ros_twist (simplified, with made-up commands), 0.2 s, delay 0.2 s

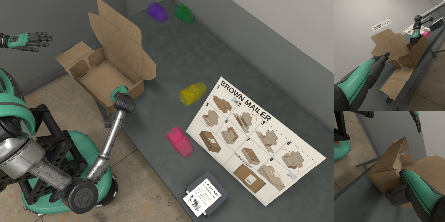R 436 -145 855, 43 7 -90, -16 99 0, 4, tips 14 40 122, 20 59 124, 4 59 124, -12 59 121, -28 59 109. L 256 284 910, 50 -36 -79, -64 46 -61, 28, tips 56 -104 74, 26 -140 101, 4 -153 102, -18 -145 98, -40 -123 85. Base. Camera 213 -692 1794, 32 37 -87, 78 -62 2

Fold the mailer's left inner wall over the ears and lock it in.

right_twist: {linear: {x: -0.001, y: -0.003, z: -0.015}, angular: {x: 0.01, y: 0.00, z: 0.00}}
right_gripper: {position: 0.001}
right_thumb: {thumb_x: 0.001, thumb_y: -0.014, thumb_z: 0.006}
right_index: {index_x: -0.001, index_y: 0.006, index_z: 0.004}
right_middle: {middle_x: 0.000, middle_y: 0.000, middle_z: 0.000}
right_ring: {ring_x: 0.000, ring_y: 0.000, ring_z: 0.000}
right_little: {little_x: 0.000, little_y: 0.000, little_z: 0.000}
left_twist: {linear: {x: -0.002, y: 0.000, z: 0.001}, angular: {x: 0.00, y: 0.00, z: 0.00}}
left_gripper: {position: 0.028}
left_thumb: {thumb_x: 0.000, thumb_y: 0.000, thumb_z: 0.000}
left_index: {index_x: 0.000, index_y: 0.000, index_z: 0.000}
left_middle: {middle_x: 0.000, middle_y: 0.000, middle_z: 0.000}
left_ring: {ring_x: 0.000, ring_y: 0.000, ring_z: 0.000}
left_little: {little_x: 0.000, little_y: 0.000, little_z: 0.000}
cmd_vel: {linear: {x: 0.000, y: 0.000}, angular: {z: 0.00}}
